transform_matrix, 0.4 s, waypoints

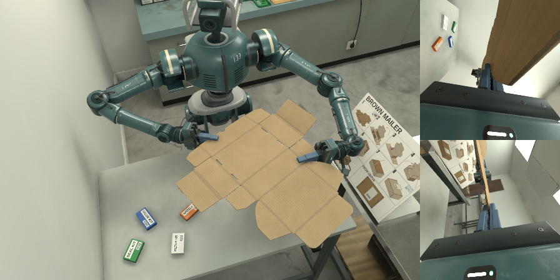R 420 -121 341, 52 85 10, -10 -5 99, 3. L 606 137 338, 3 -100 3, 6 3 100, 2. Base. Camera 1217 -277 1284, -64 11 -76, 25 96 -8
right matrix: -0.846 -0.102 0.523 0.420 0.529 -0.050 0.847 -0.121 -0.060 0.994 0.097 0.341; gripper: 0.003
left matrix: 0.998 0.062 0.032 0.606 0.030 0.033 -0.999 0.137 -0.063 0.998 0.031 0.338; gripper: 0.002
base: 0.000 0.000 0.000

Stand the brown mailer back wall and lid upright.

right matrix: -0.839 0.044 0.542 0.421 0.543 0.009 0.840 -0.116 0.032 0.999 -0.031 0.362; gripper: 0.000
left matrix: 0.999 -0.039 0.016 0.607 0.015 -0.010 -1.000 0.139 0.040 0.999 -0.010 0.336; gripper: 0.000
